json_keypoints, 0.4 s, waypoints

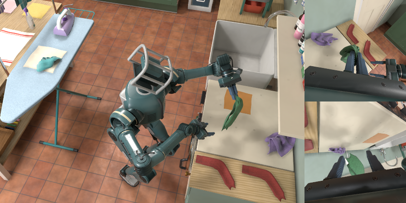R 433 82 1009, 35 75 -56, -90 44 2, 60. L 479 215 1208, 68 -32 -66, -42 -91 0, 7. Base. Camera 739 -856 2458, -37 49 -79, 79 61 0
{"right": {"points": [391.0, -7.4, 1076.5, 469.2, 64.8, 1008.3, 397.6, 99.7, 1009.8]}, "left": {"points": [398.1, 253.8, 1287.8, 473.4, 203.1, 1208.1, 484.9, 227.7, 1208.0]}, "base": [0.0, 0.0, 0.000]}

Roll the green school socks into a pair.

{"right": {"points": [397.5, -4.9, 1069.6, 474.8, 72.2, 1005.9, 401.8, 104.0, 1005.4]}, "left": {"points": [386.4, 246.3, 1300.8, 463.5, 198.7, 1221.0, 473.8, 222.8, 1220.9]}, "base": [0.0, -0.1, 0.000]}
